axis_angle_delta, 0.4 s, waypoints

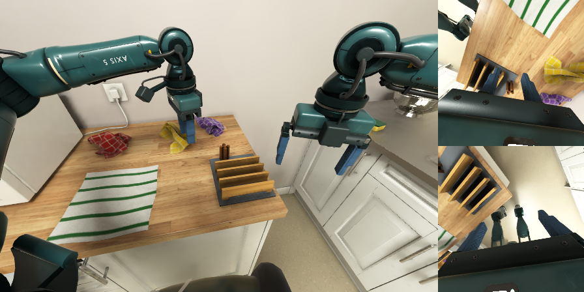R 405 -98 349, 0 0 -100, 0 -100 0, 110. L 453 204 340, 0 1 -100, 72 70 1, 45. Base. Head 15 38. Camera 113 22 590, 76 20 -62, 26 -97 0

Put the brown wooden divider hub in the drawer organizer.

right position: -0.1 0.0 0.0; rotation: -0.90 -0.42 0.07 0.1
left position: -0.1 0.0 0.0; rotation: -0.38 -0.92 0.04 0.2
base: 1.3 0.3 -3.0
